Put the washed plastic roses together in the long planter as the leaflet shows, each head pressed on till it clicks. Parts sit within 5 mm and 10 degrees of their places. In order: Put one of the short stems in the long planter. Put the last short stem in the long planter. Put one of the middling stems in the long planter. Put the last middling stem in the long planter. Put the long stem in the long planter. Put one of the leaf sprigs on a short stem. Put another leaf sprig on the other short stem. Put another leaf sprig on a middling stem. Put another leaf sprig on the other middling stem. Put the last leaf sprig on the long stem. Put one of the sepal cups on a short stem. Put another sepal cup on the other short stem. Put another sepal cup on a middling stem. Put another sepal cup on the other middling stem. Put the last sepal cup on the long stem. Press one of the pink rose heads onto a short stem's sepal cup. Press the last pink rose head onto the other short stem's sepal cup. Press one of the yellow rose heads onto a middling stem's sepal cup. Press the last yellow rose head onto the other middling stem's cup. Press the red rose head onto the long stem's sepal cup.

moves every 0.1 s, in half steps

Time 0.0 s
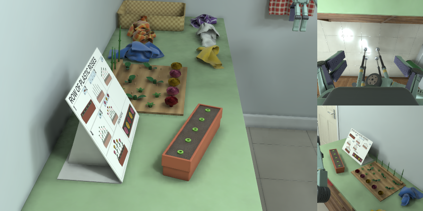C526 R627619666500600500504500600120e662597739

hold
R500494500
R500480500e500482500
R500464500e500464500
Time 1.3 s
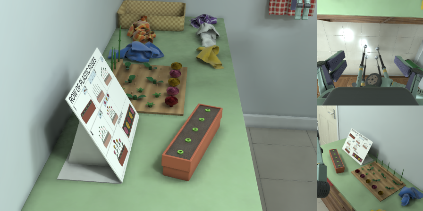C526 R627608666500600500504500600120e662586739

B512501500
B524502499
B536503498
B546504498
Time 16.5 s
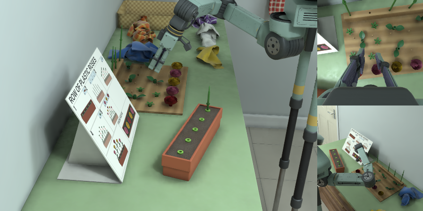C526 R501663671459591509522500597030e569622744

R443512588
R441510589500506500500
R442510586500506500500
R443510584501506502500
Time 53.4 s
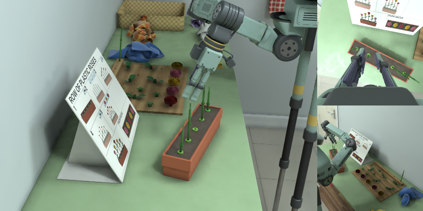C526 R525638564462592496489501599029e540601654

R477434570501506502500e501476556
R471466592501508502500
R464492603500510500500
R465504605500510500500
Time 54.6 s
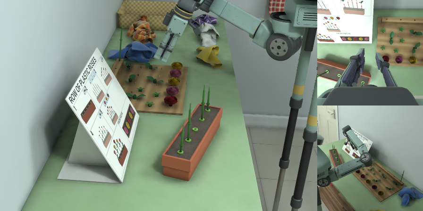C526 R505635630461592503508500600030e546606711

R466508602501510502500
R465510605501510502500
R467510604502508499500e551498568
R467510604502508499500e554496562
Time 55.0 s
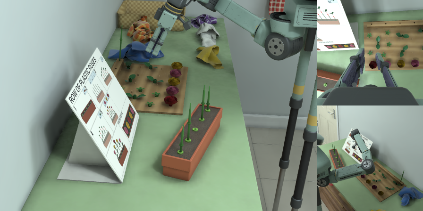C526 R498637650460592505514500599030e555609727

R468508606501510502500
R466510602501510502500
R464510603500508500500
R467510604500508500500
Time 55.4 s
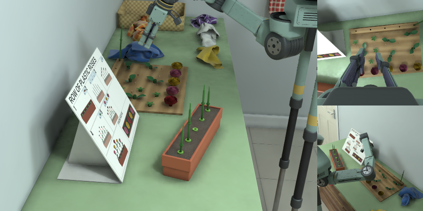C526 R490640676461592508521501598030e565612738

R469508604501508502500
R467508604503510501500
R467510604503510501500
R466510602501508502500
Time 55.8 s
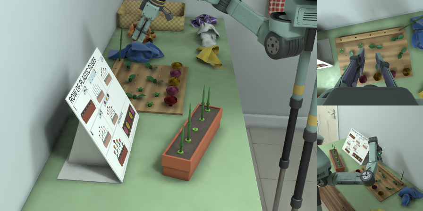C526 R483642699461591511527500596030e573616745

R466510607501508502500
R467510604501510502500e517516515
R466510602501510502500e511516511
R467510604501508502500e507512508
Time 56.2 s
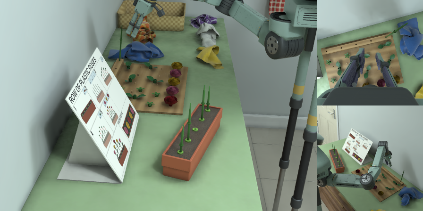C526 R476644722461591514534500594030e577619748

R466508602501508502500e504510505
R467508600501508502500e496512502
R471516588503508501500e496510500
R478522567503506501500
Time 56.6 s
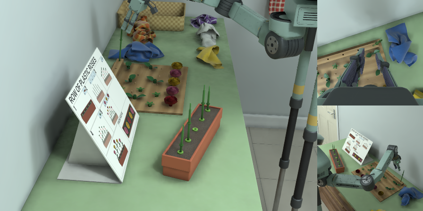C526 R470646741462591516538500592030e577622749

R485524538
R495524513501502502500
R499516503
hold
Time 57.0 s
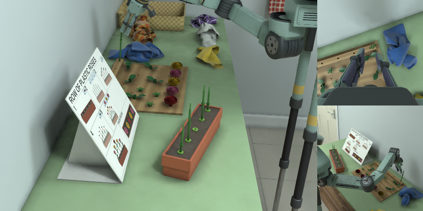C526 R468651746461591517540500592030e577624749

hold
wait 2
R491508504
R483516507
R476522510
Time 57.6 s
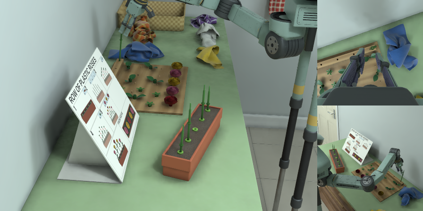C526 R467652747461591517540500592030e576625749

R472524511
R475522512
R478518509
R483514507
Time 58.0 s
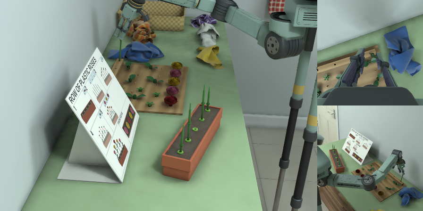C526 R461657750462591517540500592030e571627746

R489510505
hold
hold
R500500500500500500470
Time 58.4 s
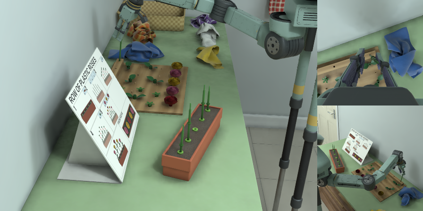C526 R460659750461591517540500592030e570627746

hold
hold
hold
hold
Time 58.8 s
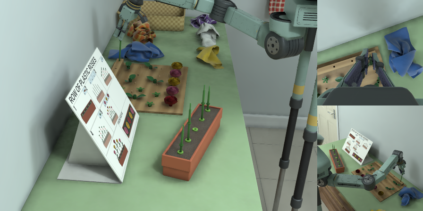C526 R460659750461591517540500592006e570627746

hold
hold
hold
hold
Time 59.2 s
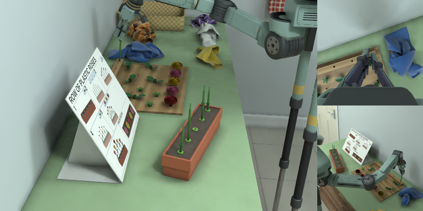C526 R460659750461591517540500592005e570627746

hold
R500478500
R500454500
R501438497
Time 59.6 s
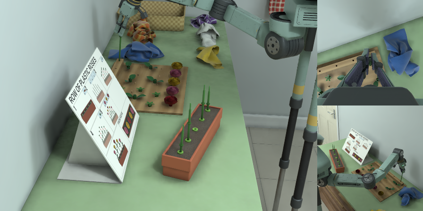C526 R460652750461591517540500592005e570625745

R505438491
R515448463502496499500
R527462433500490500500
R536476414500488500500e515496511
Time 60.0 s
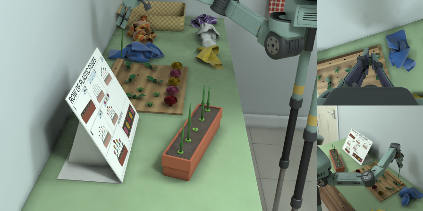C526 R464642740460590516536500593005e571619744

R540490403499488498500
R540500402498488496500
R542500401498488496500
R543498400499488498500
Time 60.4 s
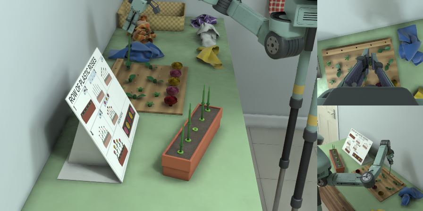C526 R473641718460591512527499596005e574618746

R541498399497488499500
R539498400497488497500
R541500399498486496500e485500489
R542498401499488498500
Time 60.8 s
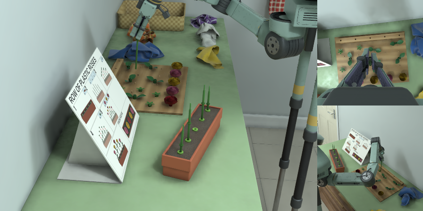C526 R482641697460591508518499598005e573617745

R542498401499488498500
R542498396499486498500
R541498399499488498500
R542498401499488498500
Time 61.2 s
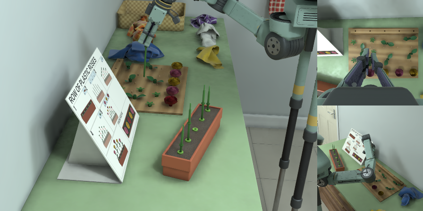C526 R491640675460591504509499600005e568614741

R543496398499488498500
R540496402497488499500e463490463
R540498402497486499500
R541498399499486498500
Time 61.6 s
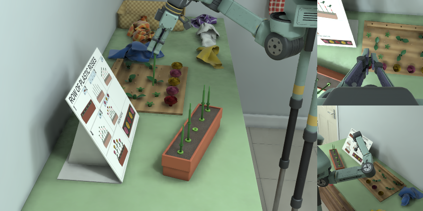C526 R500639653460592500500500600005e560611733

R542498401499488498500
R543498398499488498500
R542498401499488498500
R540496402500488500500
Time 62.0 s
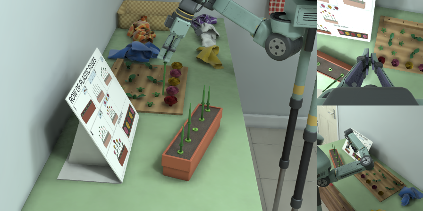C526 R509639631461592497491499600005e552606720

R540496402500488500500
R542498401499486498500
R541498399499486498500e468490422
R542498401497488499500
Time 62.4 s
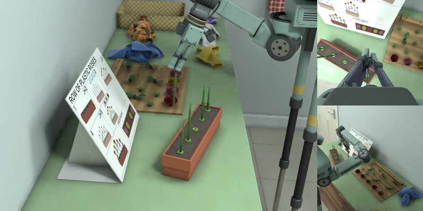C526 R517638609462592493481499598005e545602703

R542496401497488499500
R542496401500488500500
R540496403500488500500
R536498414500488500500
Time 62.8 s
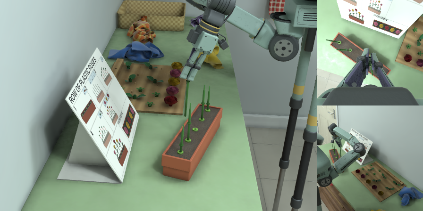C526 R526638587463593491473499596005e541598684

R530498430497490499500e488512434
R523500450497492499500e484526450
R512500467e487524464
R507500484
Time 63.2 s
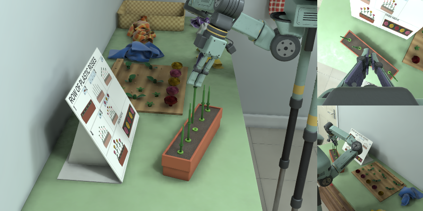C526 R530638578465593488469500595005e539601672

hold
hold
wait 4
R503506503499500498500
R507512506
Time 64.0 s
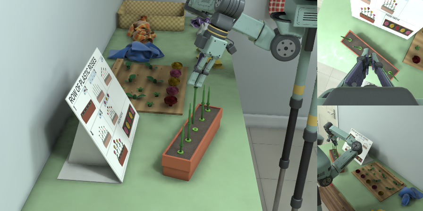C526 R531638578465593488469500595005e538602672

R509516505499500498500
R510516503
R504516500
R503516501
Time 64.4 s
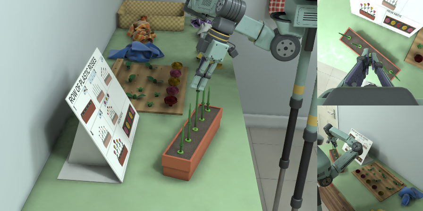C526 R532641578465593488469501595005e538603673

R501514502
R500512500
hold
hold
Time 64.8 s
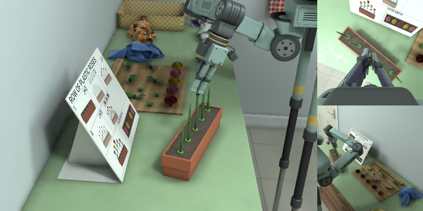C526 R532644578466593488469501595005e537604673

hold
R500508500
R500520500
R500526500
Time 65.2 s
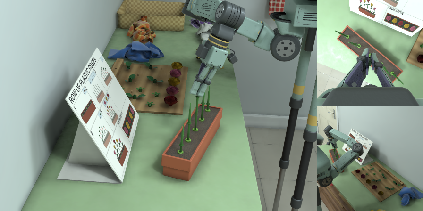C526 R532647578465593488469501595005e537605673

R500526500
R500522500
R500514500
R500508500
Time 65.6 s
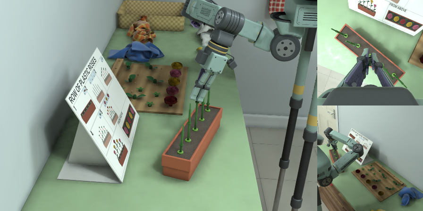C526 R532651578466593488469501595005e536607674

R500504500500500500516
R500502500
hold
hold
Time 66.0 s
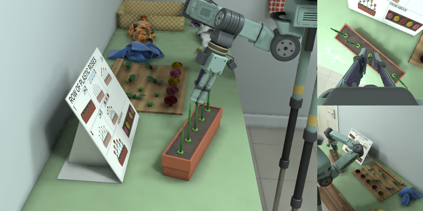C526 R532651578466593488469501595021e536607674

hold
hold
hold
hold
R500474500
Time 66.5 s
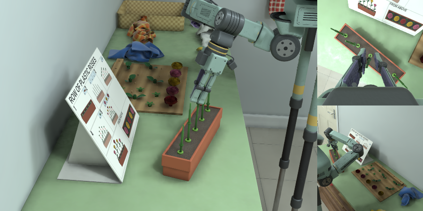C526 R532651578466593488469501595022e536607674

R497450499500500500512
R489444494501504497500
R473458487504508494500
R445488488505518487500
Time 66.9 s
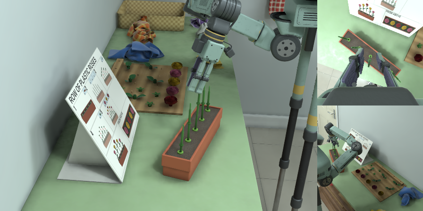C526 R528640577468594491473500596034e538603671

R425516496506526482500
R426536530504524483500
R434542561502522484500
R447540582501518487500e488536565
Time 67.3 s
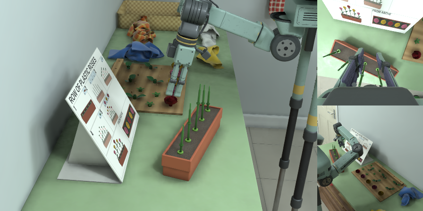C526 R513648585480598498491500600034e536607672

R457538589501514491500e492536575
R458540593501514491500
R458538593501514491500
R460538592500512489500
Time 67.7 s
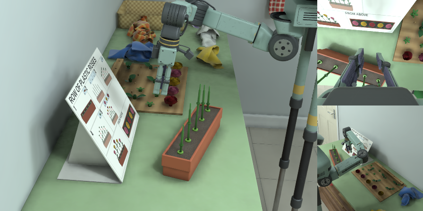C526 R504656605487599500501500600034e535615688

R462538591500512489500
R458540593501514491500
R459538590501512491500
R459538595501510491500
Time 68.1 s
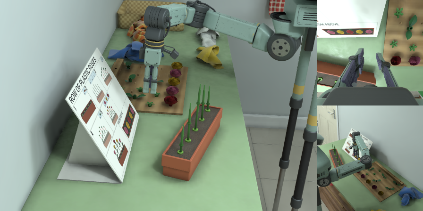C526 R496664623494600500509500600034e538621703

R461536594500510494500
R461538594500508496500
R461538594500506496500
R463536595500506496500
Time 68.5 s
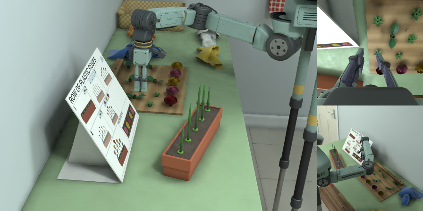C526 R487673646499600500516500599034e542626715

R464534592
R469530582502502499500
R474526569502502499500
R481516549
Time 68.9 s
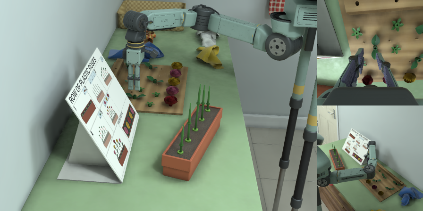C526 R481679663500600500518500598034e547630722

R488510533
R495506513500500500500
hold
R500500500
hold
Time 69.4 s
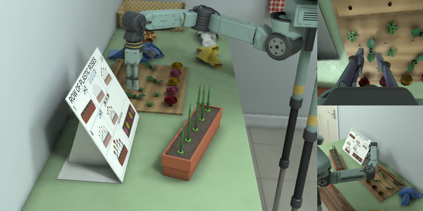C526 R479680666500600500518500598034e547631724

hold
hold
R504514498
R505530496
R503542497
